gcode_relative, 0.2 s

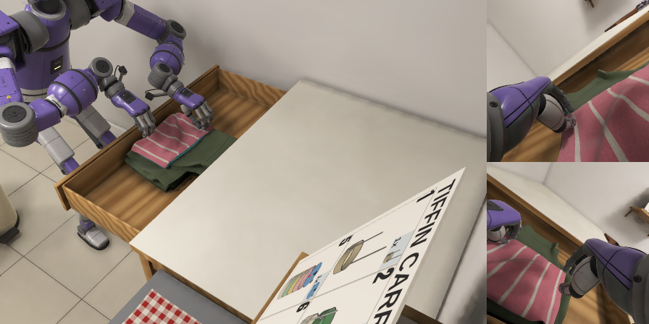R 485 -38 843, 18 0 -98, 98 0 18, 25, tips 15 27 124, 21 67 125, 4 67 126, -13 67 122. L 559 142 769, 42 0 -91, -91 0 -42, 10, tips 15 -34 124, 21 -59 126, 4 -59 125, -13 -60 122. Base. Camera 1400 -783 1744, -43 59 -68, 83 56 -3

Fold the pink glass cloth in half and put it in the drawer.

T1 G91 G1 X0.0 Y0.0 Z0.0 A0.0 B0.0 C0.0 S25.1
T2 G91 G1 X1.2 Y0.5 Z0.2 A0.0 B-0.5 C0.0 S10.1
